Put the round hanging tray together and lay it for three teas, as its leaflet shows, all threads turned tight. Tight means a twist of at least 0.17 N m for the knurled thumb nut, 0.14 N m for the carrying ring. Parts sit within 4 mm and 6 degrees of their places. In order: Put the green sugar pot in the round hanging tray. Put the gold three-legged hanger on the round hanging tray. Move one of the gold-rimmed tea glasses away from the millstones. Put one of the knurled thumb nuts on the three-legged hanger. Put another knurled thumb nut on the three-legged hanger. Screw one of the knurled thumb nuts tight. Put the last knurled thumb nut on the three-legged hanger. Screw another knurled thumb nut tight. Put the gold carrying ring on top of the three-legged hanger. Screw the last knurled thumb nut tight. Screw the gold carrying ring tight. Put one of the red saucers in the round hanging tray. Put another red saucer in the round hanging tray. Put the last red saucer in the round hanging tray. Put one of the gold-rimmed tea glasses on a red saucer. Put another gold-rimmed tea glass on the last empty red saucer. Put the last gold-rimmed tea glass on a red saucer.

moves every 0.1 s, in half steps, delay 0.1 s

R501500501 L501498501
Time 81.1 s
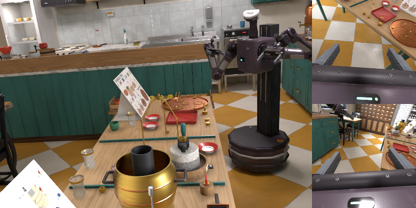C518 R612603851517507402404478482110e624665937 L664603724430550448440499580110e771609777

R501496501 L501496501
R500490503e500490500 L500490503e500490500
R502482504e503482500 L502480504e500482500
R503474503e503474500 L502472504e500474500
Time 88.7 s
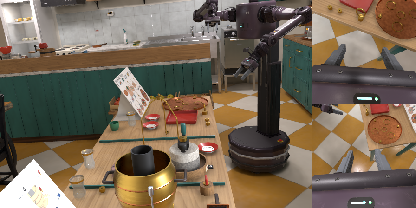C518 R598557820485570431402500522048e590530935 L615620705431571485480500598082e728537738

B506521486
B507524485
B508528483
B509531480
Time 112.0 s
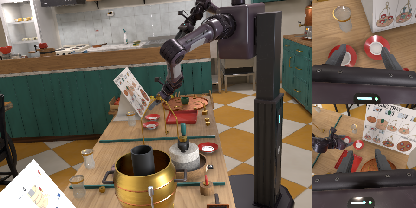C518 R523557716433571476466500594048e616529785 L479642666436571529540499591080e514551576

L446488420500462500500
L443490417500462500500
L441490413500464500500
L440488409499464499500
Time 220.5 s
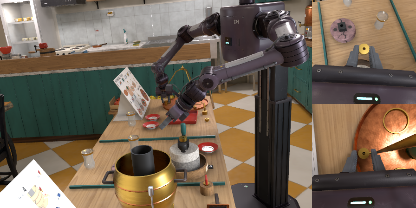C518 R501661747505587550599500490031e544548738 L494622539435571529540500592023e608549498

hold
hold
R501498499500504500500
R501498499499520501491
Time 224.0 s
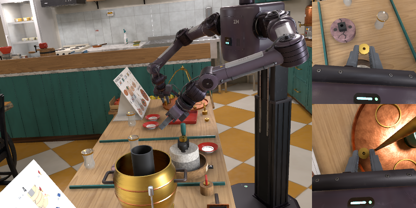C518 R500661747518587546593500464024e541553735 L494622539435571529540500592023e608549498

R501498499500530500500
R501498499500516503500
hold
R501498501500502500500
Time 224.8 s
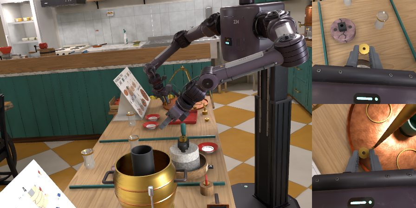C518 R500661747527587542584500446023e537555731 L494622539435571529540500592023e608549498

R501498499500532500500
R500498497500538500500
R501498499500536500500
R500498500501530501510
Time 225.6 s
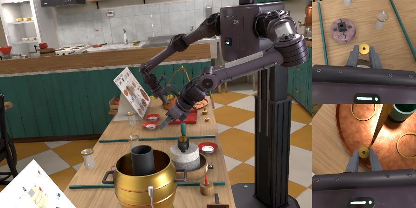C518 R500661747539587531562500421025e533560725 L494622539435571529540500591023e608549498

hold
hold
hold
R497488494e490490493
R493476490e481478494
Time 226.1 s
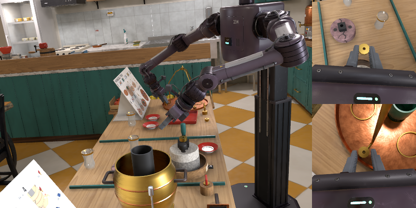C518 R500661747539587531561500421031e533560725 L494622539436571529540500592023e608549498

R490466488e479470494
R487462488501498499500e477466490
R485462502501488499500e481470494
R482464519503476497500e493478499
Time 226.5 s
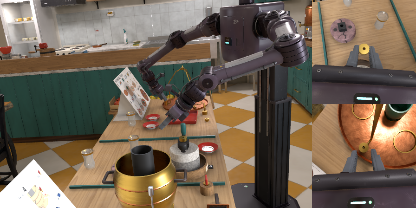C518 R497655745539587531562500421031e529553725 L494622539435571529540500592023e608549498

R479464535504460496500e499480504
R475462548505448494515
R474456558507444495500
R474452560508444497500
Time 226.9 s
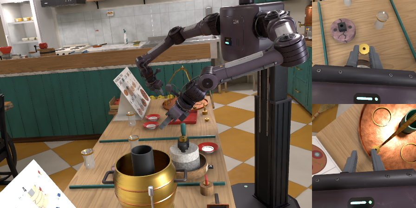C518 R491648752531584543581500441031e530547727 L494622539435571529540500592023e608548498

R483454563511444497500
R491460560511448497500
R500470547507458498500
R504482531506470500500
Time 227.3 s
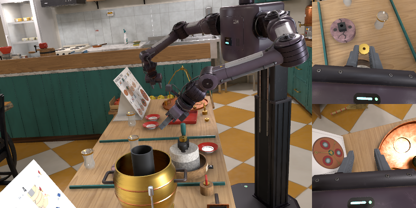C518 R487638766512580558598500480046e539541735 L494622539435571529540500591023e608548498

R503492514
R503496503501496501500
hold
R504498498500500500500
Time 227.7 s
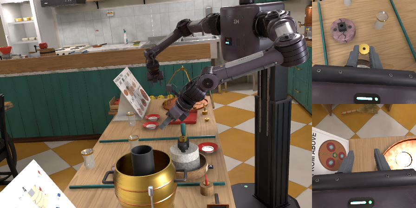C518 R487636770504579562600500493046e544538739 L494622539435571529540500592023e608549498

R504498498
R503498500 B498498493
B496495482
B493492469
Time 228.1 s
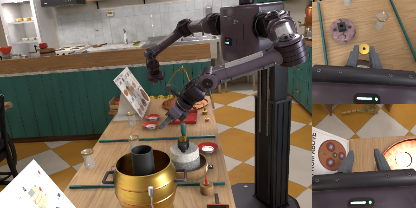C518 R488636771505579562600500493046e545538740 L493622540436571529541500591023e607548498

B490489458
B487486448
B484484439
B482483432
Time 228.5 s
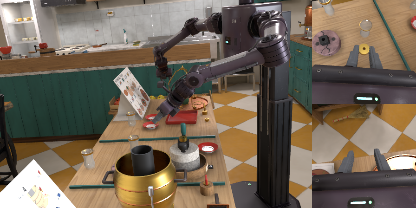C518 R509636791512579561598500480046e561538754 L485622562440571537552500585023e593548507

B482482428
B482482426
B481482425
B481482427
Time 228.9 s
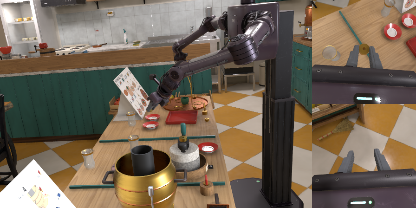C518 R552636822525579556592500460046e595538774 L479622603449571549569500572023e572548525

B483482432
B485484439
B487487447
B490489457
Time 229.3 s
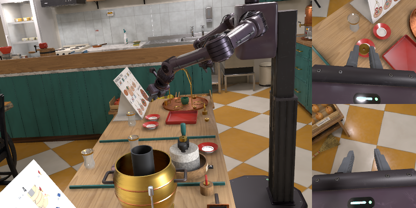C518 R599636842536579550581500441046e631538785 L482622642460571558583500556023e556548547

B493492468
B495495481
hold
hold
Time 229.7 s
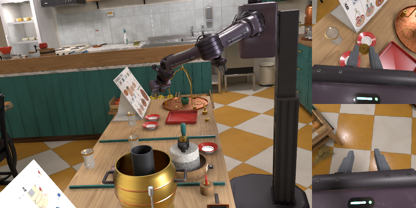C518 R623636847541579546575500433046e648538788 L486622661467571562588500547023e550549559

hold
hold
hold
hold
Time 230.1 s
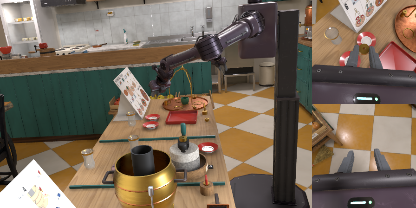C518 R622636847541579546575500433046e648538788 L485622660467571562588500547023e550549559

hold
hold
hold
R481500480500484500500
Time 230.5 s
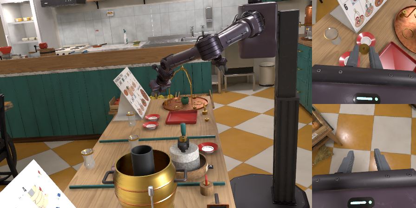C518 R623636847541579546575500433046e648538788 L486622661467571562588500547023e550548559

R462506459499468501500
R447510437499456501500
R435510423499446501500
R433510413499440501500
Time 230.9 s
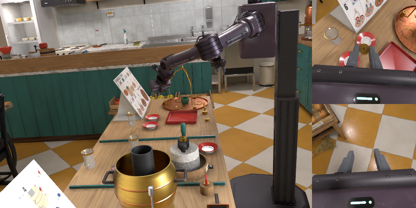C518 R615638839530579553587500451046e652537787 L485622661467571562588500547023e550548559

R437512409499440501500
R441512405499442501500
R447510402497442500500
R451510397500442500500
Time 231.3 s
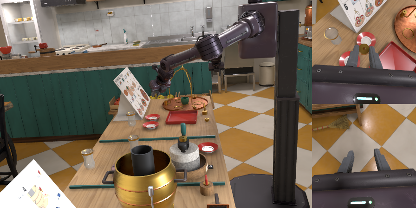C518 R600641820504580560600500494046e657536786 L485622661467571562588500547023e550549559

R455510396500444500500
R462508394499446501500
R465508391499448501500
R469508389500450500500
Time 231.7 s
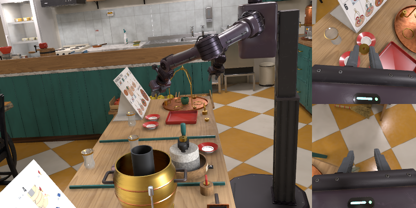C518 R590643797479580556593500536046e660534786 L485622661467571562588500547023e550549559

R473508388500450500500
R477506386500452503500
R483506386500452503500
R487504387500454503500
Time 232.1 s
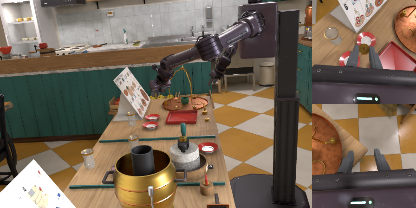C518 R584645772460580544574500567046e657537786 L485622661467571562588500547023e550549559

R488504386500456503500e458544504
R493504384501456501500e446552502
R493502387503458503500e446562496
R496504387500458503500e456566489
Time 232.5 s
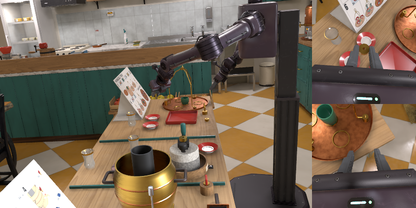C518 R581646747447580528547500588046e649546787 L486622661467571562588500547023e550548559

R495504384500458503500e457568482
R494506383501458501500e451566479
R491506383500458503500e448560477
R490508384500458503500
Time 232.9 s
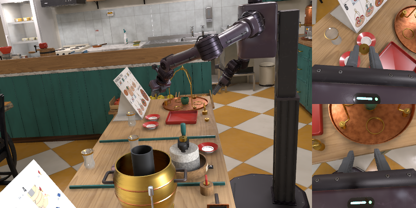C518 R580647722440579511517500599046e639561783 L485622661467571562588500547023e550548559

R488508386501456501500
R486510386500456500500
R483512386499456501500
R477512389499456501500
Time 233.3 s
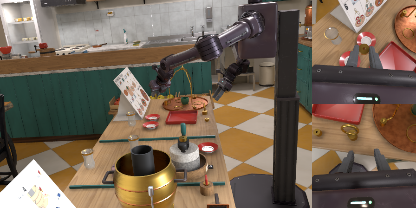C518 R576649696439579491484499599046e627572777 L485622661467571562588500547023e550549559

R472516392499456499500e442516471
R466520398499456499500
R461522410499460499500
R462520432500468497500
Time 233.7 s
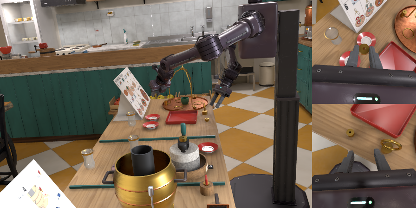C518 R569653672445578471452499588046e615578770 L485622660467571562588500547023e550548559

R469516455500476497500
R484508479501486499500
R497502497500496500500
hold
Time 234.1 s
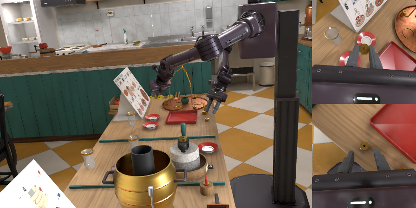C518 R562657661452579462437499578046e607580764 L485622660467571562588500547023e550549559

hold
hold
hold
R501500501
R500500503
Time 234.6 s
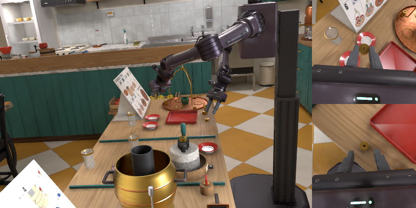C518 R562657661452579461437500578046e608580764 L485622660467571562588500547023e550549559

hold
R501500501
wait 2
R496510496
R490524490
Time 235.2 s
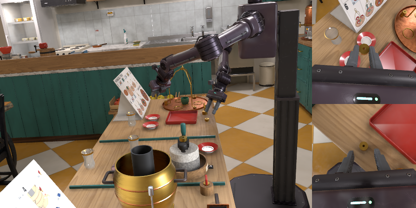C518 R562657661452579461437500578046e608580764 L485622660467571562588500547023e550549559

R487528488
R485528486
R487524488
R493518490
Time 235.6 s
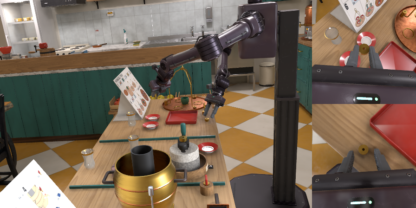C518 R559663658452579462437500578046e605583760 L485622660467571562588500547023e550549559

R497510497
R500502500
hold
R503498500500498500471
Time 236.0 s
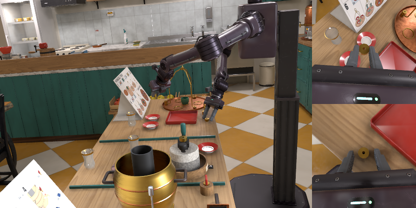C518 R557666657452579461437500578046e604584758 L485622660467571562588500547023e550548559

hold
hold
hold
hold
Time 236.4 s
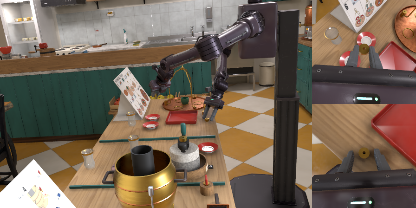C518 R557666657453579461436500577046e604584758 L485622660467571562588500547023e550549559

hold
hold
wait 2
R501498501499500501490
hold
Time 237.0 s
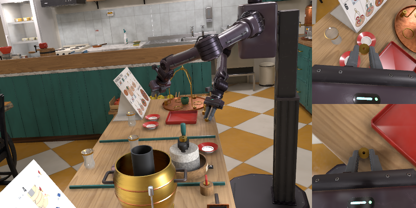C518 R557665657453579461436500577023e604584758 L485622660467571562588500547023e550549559

hold
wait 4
R503488503500502500500
R504476504
R512470514501498499500
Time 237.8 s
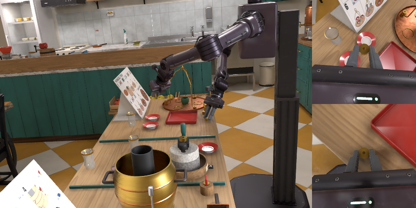C518 R557664657452579461437500578023e605584758 L485622660467571562588500547023e550549559

R524468525500496500500
R543474548500492500500
R559482568500486500500
R565488582500484500500
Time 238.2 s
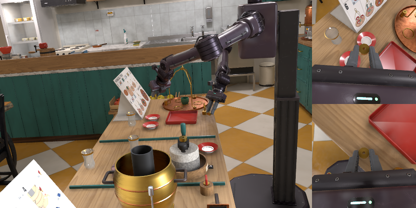C518 R564658665454579459433500574023e608579765 L485622660467571562588499547023e550549559

R560490588499486501500
R545488596499490501500
R531488602500492500500
R515488604500494500500
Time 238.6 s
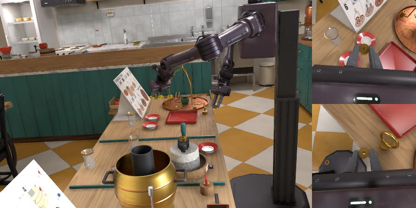C518 R575655685458579455427500568023e623566780 L485622661467571562588500547023e550549559

R506490606500496500500
R497488606500496500500
R491488606
R489490607
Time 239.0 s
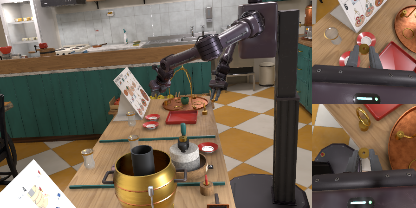C518 R576653709459579453424500565023e639551787 L485622661467571562588500547023e550549559

R484490605
R479490606501498499500
R479494606
R476496606500498500500
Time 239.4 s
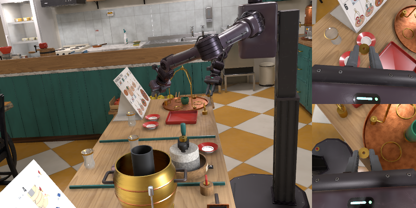C518 R572651733460579453424500565023e648543788 L486622661467571562588500547023e550549559

R473500603
R471504602500498500500
R468508599500496500500
R466514596501494501500e451510503
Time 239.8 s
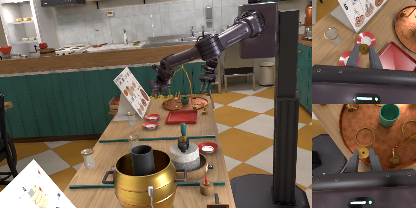C518 R565651756461579452423501563023e648541788 L485622661467571562588500547023e550549559

R464518589501494501500e442514501
R467516573503494500500
R479516549501496499500
R488506525
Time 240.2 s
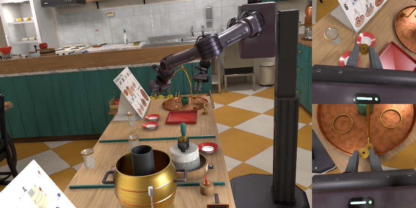C518 R558655774464579450420500560023e637545788 L485622661467571562588500547023e550548559

hold
hold
hold
hold
